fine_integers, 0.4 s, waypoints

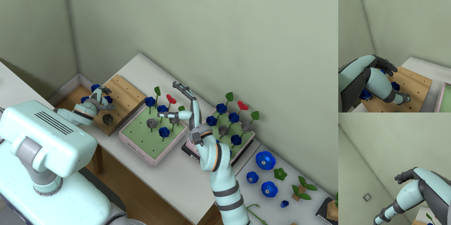R 371 -67 591, -24 96 -10, 96 26 12, 81, tips 13 -10 103, 18 89 104, 3 90 105. L 438 225 169, 57 -29 -76, -51 -86 -5, 54, tips 13 -6 105, 18 -72 106, 3 -73 105. Base. Camera -125 -348 1537, 43 23 -87, 63 -77 10
37051,-6655,59102,-10167,-14791,-10652,8060,1261,-1033,10330,1784,8897,10429,339,8961,10529,43796,22491,16879,27256,-7696,10150,5384,1251,-597,10474,1822,-7227,10578,319,-7255,10509,0,0,0

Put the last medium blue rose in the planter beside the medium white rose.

37054,-6554,59062,-10171,-14801,-10649,8060,1258,-1031,10331,1785,8896,10429,337,8960,10529,43040,34340,15479,27242,-7682,10149,5400,1253,-572,10472,1818,-7247,10577,324,-7230,10514,4,17,0
